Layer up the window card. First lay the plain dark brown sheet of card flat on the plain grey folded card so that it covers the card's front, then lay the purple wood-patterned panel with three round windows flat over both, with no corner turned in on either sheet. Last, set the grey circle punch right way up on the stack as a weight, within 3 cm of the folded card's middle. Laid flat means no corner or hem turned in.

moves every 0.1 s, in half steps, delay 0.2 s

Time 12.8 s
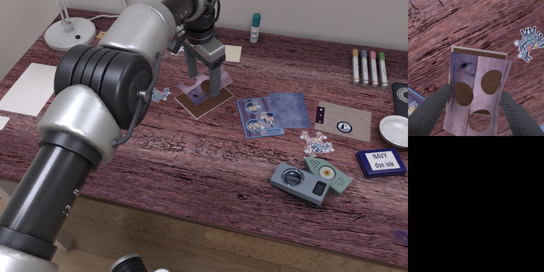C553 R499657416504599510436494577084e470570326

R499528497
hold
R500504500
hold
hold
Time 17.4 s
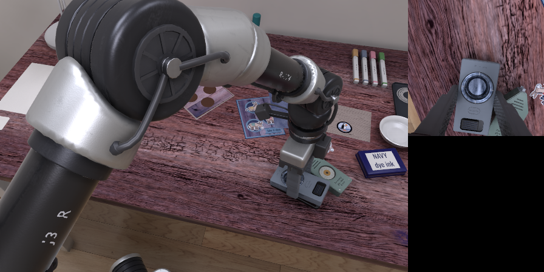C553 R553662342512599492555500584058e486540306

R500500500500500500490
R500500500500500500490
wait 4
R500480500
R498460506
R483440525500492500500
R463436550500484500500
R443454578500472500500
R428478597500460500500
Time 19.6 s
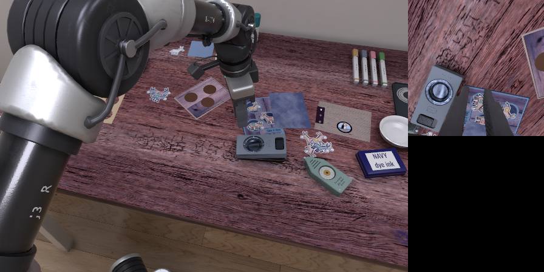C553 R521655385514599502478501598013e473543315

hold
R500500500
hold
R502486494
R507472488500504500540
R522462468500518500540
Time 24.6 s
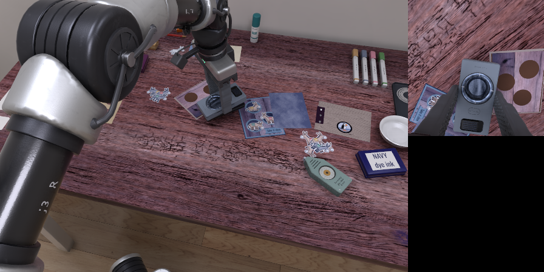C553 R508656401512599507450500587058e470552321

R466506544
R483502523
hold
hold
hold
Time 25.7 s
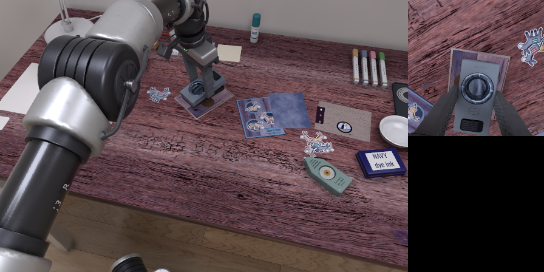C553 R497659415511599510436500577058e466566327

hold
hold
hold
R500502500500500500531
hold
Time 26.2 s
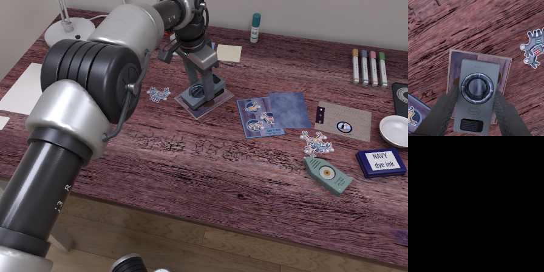C553 R497662415511599510436500577058e466568327

hold
hold
R500498500
R500484500
R500464500
R501434498
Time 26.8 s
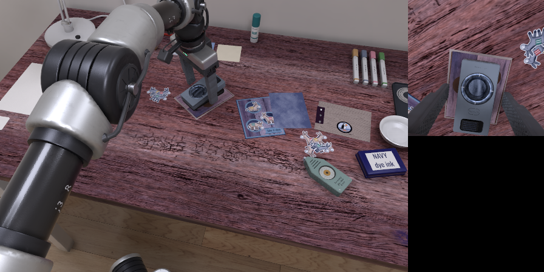C553 R497662415511599510436500577089e466568327

R498410495
R496396485
R492394477
R492412473
R493432475
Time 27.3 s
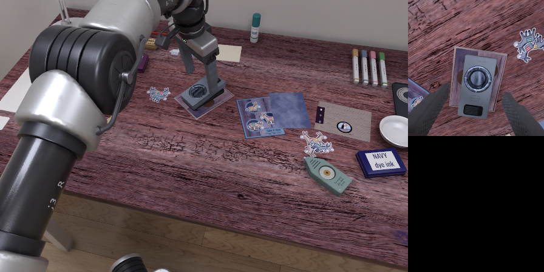C553 R497650415511599510436500577089e466560325

R495460482
hold
hold
hold
hold
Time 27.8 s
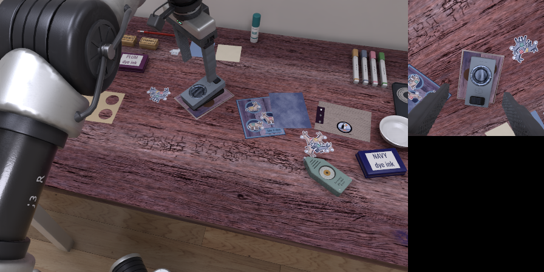C553 R496637411511599510436500577089e465548321

hold
hold
hold
hold
hold
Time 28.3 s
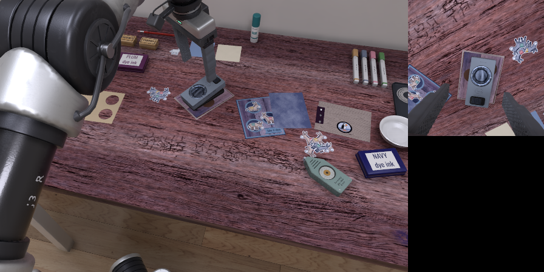C553 R496637411511599510436500577089e465548321

hold
hold
hold
hold
hold
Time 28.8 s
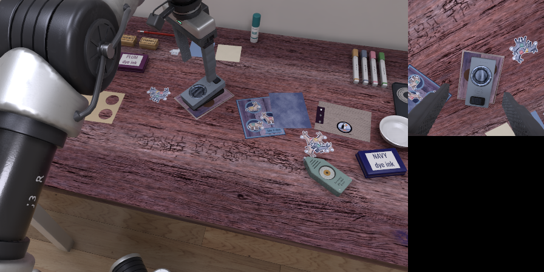C553 R496637411511599510436500577089e465548321

done
